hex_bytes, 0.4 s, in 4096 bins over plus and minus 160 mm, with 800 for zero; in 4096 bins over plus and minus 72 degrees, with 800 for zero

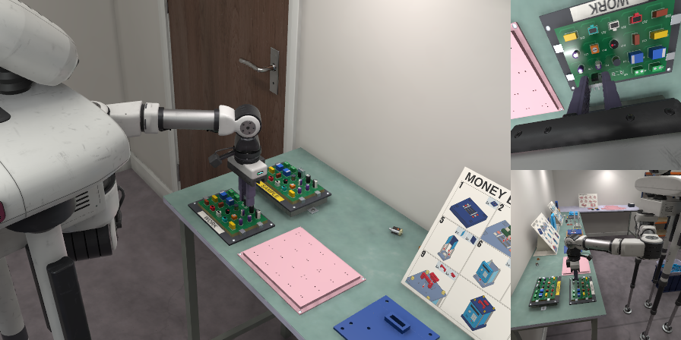R -15 885 1281, 0 100 -1, -57 0 82, 19. Base. Camera 953, 0 53 85, 100 -1 0

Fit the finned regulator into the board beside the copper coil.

7489698C5800800800FFF800800800
